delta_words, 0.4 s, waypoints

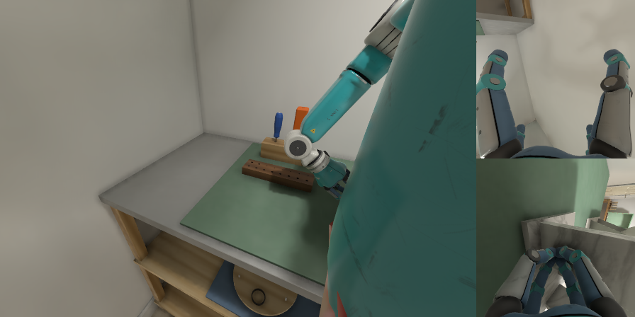R 319 333 376, 76 60 -27, 16 -57 -81, 0, tips 0 -7 123, 7 0 124, 0 6 124, -7 0 124. L -468 170 -191, -22 2 97, -73 66 -18, 126, tips 0 86 115, 86 0 115, 0 -86 115, -86 0 115. Base. Head -55 30. Camera 403, 0 50 87, 100 0 0

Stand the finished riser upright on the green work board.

R right 35 near 10 tipaway 0t500504498i494500496m500493496r508500496 L right 0t500500500i500500500m500500500r500500501 B500500500
